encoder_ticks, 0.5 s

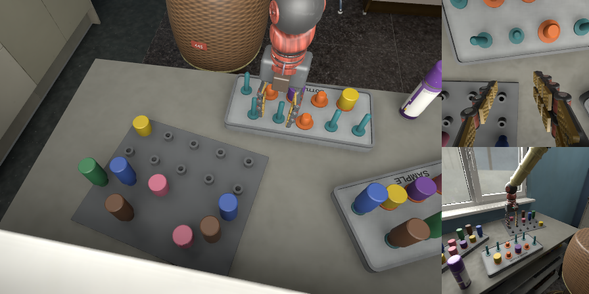R joints -37 19 33 86 0 41 33, 497 353 149, 0 0 -100, -7 100 0, 58. Torso joints 337. Base. Camera 932 406 711, -46 -22 -86, -37 93 -4
1628,2263,2429,3030,2053,2515,2422,58,337,0,0,2048

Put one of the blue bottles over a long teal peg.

1714,2404,2350,2853,2048,2626,2331,58,337,0,0,2048
